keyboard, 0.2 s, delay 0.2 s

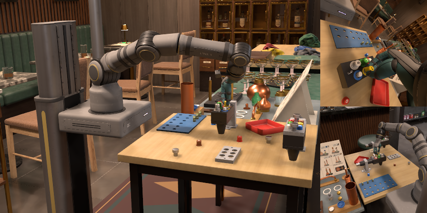R 236 361 1422, -1 100 0, -13 -1 99, 11, tips 13 29 105, 20 53 105, 6 52 105. Base. Camera 488, -1 25 97, 100 3 0

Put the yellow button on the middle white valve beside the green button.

> z2 thumb 0 -4 1 index 1 3 0 middle 0 3 0
